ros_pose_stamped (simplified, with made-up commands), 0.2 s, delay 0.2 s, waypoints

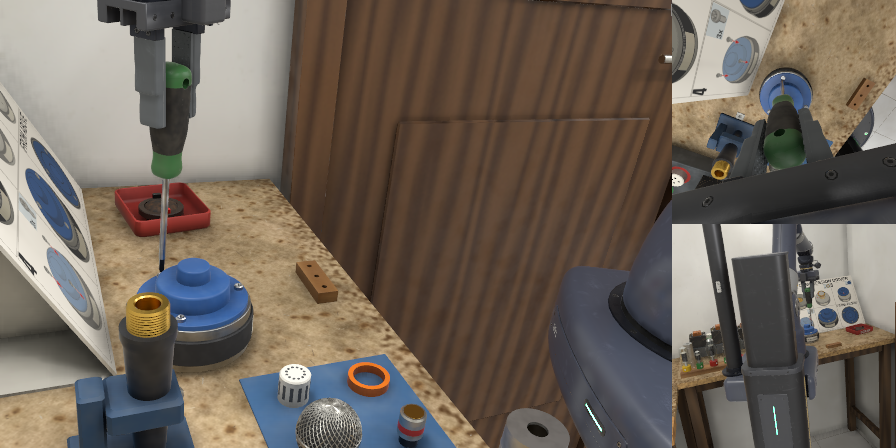R 547 -58 226, 0 0 -100, -39 -92 0, 32. Camera 401 496 392, -1 -91 -42, -99 -3 11
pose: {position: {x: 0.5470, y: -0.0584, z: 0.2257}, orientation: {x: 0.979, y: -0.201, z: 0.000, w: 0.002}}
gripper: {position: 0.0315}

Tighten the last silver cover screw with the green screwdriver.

pose: {position: {x: 0.5484, y: -0.0658, z: 0.2253}, orientation: {x: 0.967, y: 0.255, z: 0.001, w: 0.001}}
gripper: {position: 0.0219}
